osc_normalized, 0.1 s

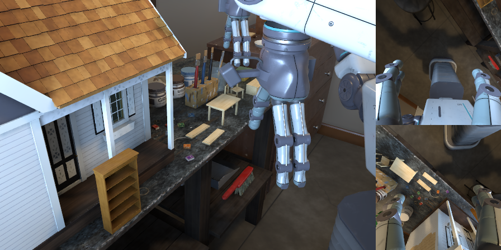R 462 -340 294, 0 0 -100, 0 100 0, 126, tips 0 -75 146, 12 74 147, -12 74 147. L 526 99 289, 0 0 -100, 0 -100 0, 126, tips 0 75 145, 12 -74 147, -12 -74 147. Camera 712 494 561, -13 -86 -49, -99 15 0

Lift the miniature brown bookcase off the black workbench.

[0.003, 0.001, 0.002, 0.000, 0.001, 0.097, -1.00, 0.000, 0.019, 0.000, 0.000, -0.019, 0.000, 0.000, -0.019, 0.000, 0.010, -0.007, -0.004, -0.008, -0.012, -0.007, -1.00, 0.000, -0.019, 0.000, 0.000, 0.019, 0.000, 0.000, 0.019, 0.000]
